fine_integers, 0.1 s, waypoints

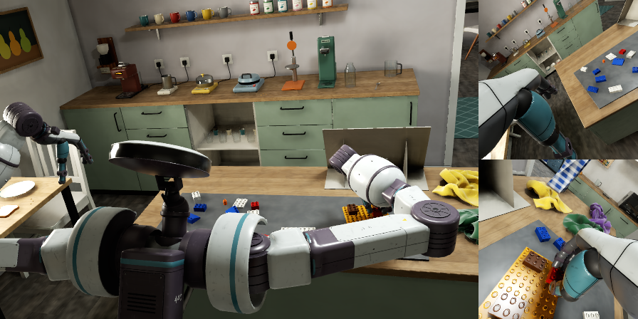R 719 -500 59, 0 0 -100, 23 -97 0, 27, tips 22 34 153, 34 81 155, 9 82 154. L 361 459 395, 0 0 -100, -100 0 0, 119, tips 21 14 152, 30 -130 154, 6 -130 154. Base. Camera -707 -503 962, 85 31 -42, 28 -95 -13
71948,-49958,5881,-31161,-3641,-35,2659,2163,3432,15290,3365,8106,15454,862,8157,15435,36138,45901,39472,22200,-22214,-13,11900,2139,1352,15194,2991,-12962,15359,580,-13014,15447,0,0,0

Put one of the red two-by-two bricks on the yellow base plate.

71932,-49939,5787,-31201,-3634,-51,1207,2254,4750,15012,3274,7327,15254,824,7486,15220,36121,45867,39478,22214,-22214,0,11900,2137,1349,15194,2994,-12957,15361,580,-13007,15449,-37,-35,0
